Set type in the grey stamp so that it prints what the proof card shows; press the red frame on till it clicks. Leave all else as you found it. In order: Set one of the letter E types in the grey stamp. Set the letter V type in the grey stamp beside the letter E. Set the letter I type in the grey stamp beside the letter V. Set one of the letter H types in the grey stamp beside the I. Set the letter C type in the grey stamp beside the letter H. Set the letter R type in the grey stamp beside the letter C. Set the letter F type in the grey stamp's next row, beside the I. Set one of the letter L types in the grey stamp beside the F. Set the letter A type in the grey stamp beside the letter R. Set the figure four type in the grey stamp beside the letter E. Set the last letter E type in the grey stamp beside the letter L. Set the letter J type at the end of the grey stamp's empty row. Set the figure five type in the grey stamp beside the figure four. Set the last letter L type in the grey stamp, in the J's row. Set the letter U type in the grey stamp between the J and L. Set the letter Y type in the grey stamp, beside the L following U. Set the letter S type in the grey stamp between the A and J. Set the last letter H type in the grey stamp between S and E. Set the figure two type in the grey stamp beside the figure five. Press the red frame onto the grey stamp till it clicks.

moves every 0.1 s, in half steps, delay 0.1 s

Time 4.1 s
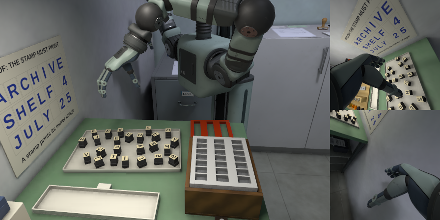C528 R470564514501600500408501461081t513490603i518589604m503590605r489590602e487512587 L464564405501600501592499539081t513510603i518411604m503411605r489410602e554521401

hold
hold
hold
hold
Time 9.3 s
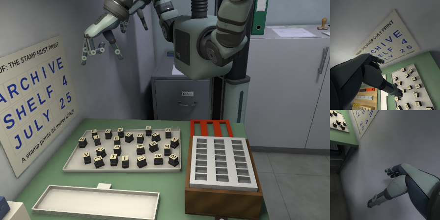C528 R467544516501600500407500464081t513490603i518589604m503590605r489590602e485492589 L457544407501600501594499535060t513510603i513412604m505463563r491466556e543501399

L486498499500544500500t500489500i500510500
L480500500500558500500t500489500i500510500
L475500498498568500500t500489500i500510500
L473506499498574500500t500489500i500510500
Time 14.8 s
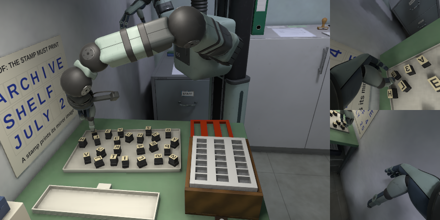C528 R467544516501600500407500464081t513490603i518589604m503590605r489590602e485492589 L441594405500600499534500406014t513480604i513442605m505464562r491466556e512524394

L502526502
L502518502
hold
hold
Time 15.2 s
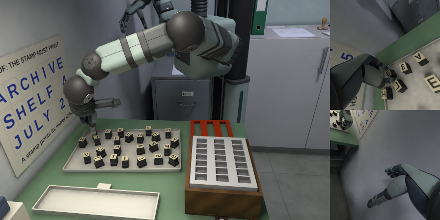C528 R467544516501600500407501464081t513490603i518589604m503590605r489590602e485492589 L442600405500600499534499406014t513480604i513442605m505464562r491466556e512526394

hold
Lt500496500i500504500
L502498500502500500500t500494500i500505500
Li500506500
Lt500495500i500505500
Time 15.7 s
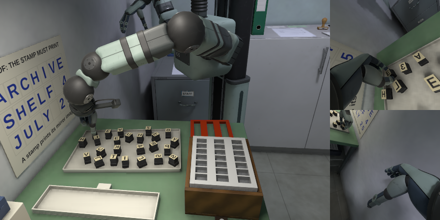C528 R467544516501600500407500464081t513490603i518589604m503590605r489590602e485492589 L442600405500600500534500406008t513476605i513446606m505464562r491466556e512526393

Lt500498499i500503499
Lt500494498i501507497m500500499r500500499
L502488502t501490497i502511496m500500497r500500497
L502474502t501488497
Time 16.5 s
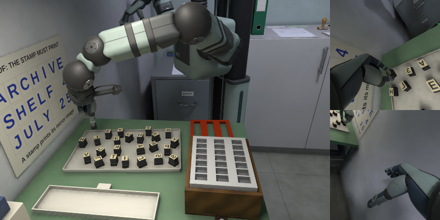C528 R467544516501600500407501464081t513490603i518589604m503590605r489590602e485492589 L443588404500600500542500409006t513474604i513448605m505463558r491466552e516521393

L537428467500440500500
L542450462500432500500m500500497r500500498
L544472462500430500500
L546488461500428500500
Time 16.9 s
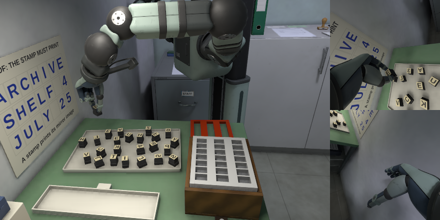C528 R468543516501600500407500464081t513490603i518589604m503590605r489590602e485492589 L450575398500600500573500432006t513474604i513448605m505463555r491466550e533518388

L544496462500428500500m500499498r500499498
L544498462500428500500
L544498462500428500500
L544498462500428500500e541528491
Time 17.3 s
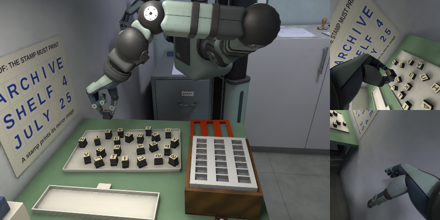C528 R467543515501600500407501464081t513490603i518589604m503590605r489590602e485492589 L460574388500600500599500485007t513474604i513448605m505462553r491465548e549523384

L544498464500428500500r500499499e531520494
L544498464500428500500
L544498462500426500500
L544498462500426500500
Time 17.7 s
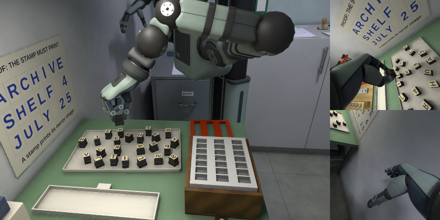C528 R468543515501600500407500464081t513490603i518589604m503590605r489590602e485492589 L470574379500600500593500538007t513474604i513448605m505462552r491464547e557527383

L544498464500428500500
L544498464500428500500
L544498462500428500500e484448521
L544498462500428500500e480426534
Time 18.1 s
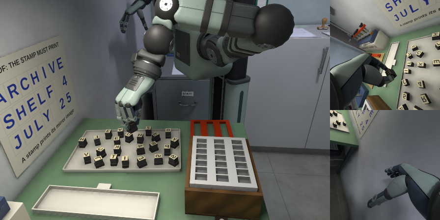C528 R467544515501600500407500464081t513490603i518589604m503590605r489590602e485492589 L479574371500600500560499580007t513474604i513448605m505462552r491464547e557524384

L546496461498426500500e473424540
L546496461498426500500e464432539
L544498462500428500500e456442538
L542498462500428502500e450450540
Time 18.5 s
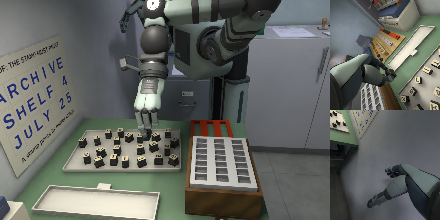C528 R467543516501600500407500464081t513490603i518589604m503590605r489590602e485492589 L489574362501600500510500599007t513474604i513448605m505462552r491464547e551509392

L544500464500428502500e444456541
L544498464500428500500e436464540
L544498462500428500500e430476537
L544498462500428500500e426488532
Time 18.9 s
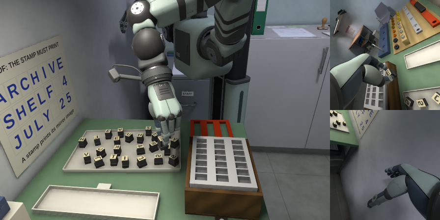C528 R467543516501600500407500464081t513490603i518589604m503590605r489590602e485492589 L498574354500600500457500591007t513474604i513448605m505462552r491464547e540500400

L544498462500428500500e425500526
L544498462500428500500e422514518
L544500462500430500500e421530510
L542500464500434500500e423546502
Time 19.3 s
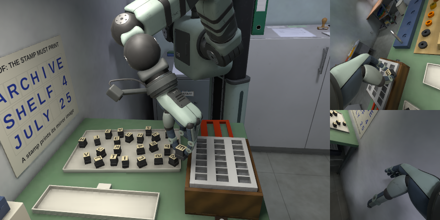C528 R467543516501600500407500464081t513490603i518589604m503590605r489590602e485492589 L507574345500600500417500555007t513474604i513448605m505462552r491464547e524499406

L537502469498442500500e432554496
L528504477500454500500e446554494
L518506489500470500500e466538492
L511508496500484500500e484522493
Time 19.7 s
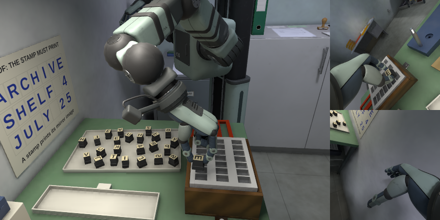C528 R467543515501600500407500464081t513490603i518589604m503590605r489590602e485492589 L514575338501600500402501519007t513474604i513448605m505462552r491464547e510510405

L506506501e495512497
Le498506498
hold
L500498502
hold
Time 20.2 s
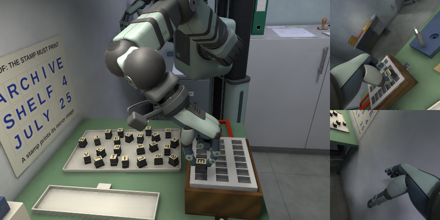C528 R467543516501600500407500464081t513490603i518589604m503590605r489590602e485492589 L515576338501600500401501515007t513474604i513448605m505462552r491464547e508512404

hold
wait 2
L504500509503496504500
L505502515503492504500
L506500511503494504500
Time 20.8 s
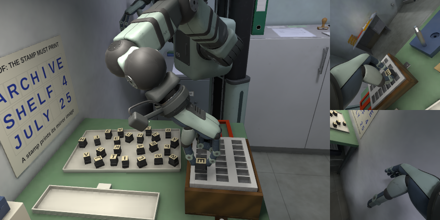C528 R467544516501600500407501464081t513490603i518589604m503590605r489590602e485492589 L515576339499600501401499513007t513474604i513448605m505462552r491464547e509512404

L503500506
L503504504500500500500e495498505
L501508504e495498507
L500510502e498502500
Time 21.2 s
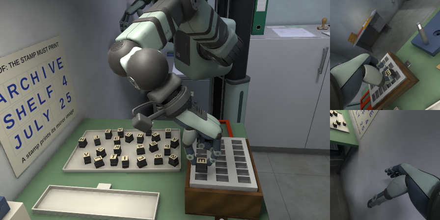C528 R467544515501600500407500464081t513490603i518589604m503590605r489590602e485492589 L516577340499600502401499511007t513474604i513448605m505462552r491464547e509511404

L500512502
L502516502
L502514502
L502512502
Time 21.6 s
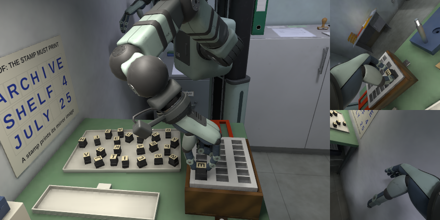C528 R467543515501600500407500464081t513490603i518589604m503590605r489590602e485492589 L516580340499600502401499511007t513474604i513448605m505462552r491464547e510512404

L501508504
L501506504
L500504502
L502504502
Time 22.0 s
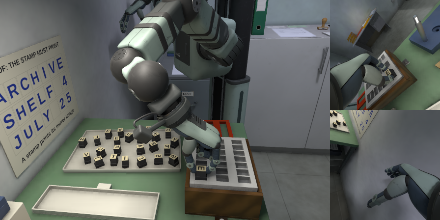C528 R467543516501600500407500464081t513490603i518589604m503590605r489590602e485492589 L515582340499600501401499511006t513474604i513448605m505462552r491464547e510512403

hold
L500504502
hold
hold
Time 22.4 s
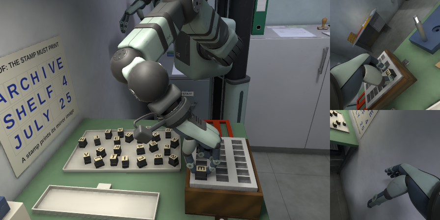C528 R467544516501600500407500464081t513490603i518589604m503590605r489590602e485492589 L515582340499600501401499511006t513474604i513448605m505462552r491464547e510512403

hold
L502506502t503482493i503516494m500500501r500500501
L502510502t504474488i505524489
L500514502t504474488i504525488
L500518502
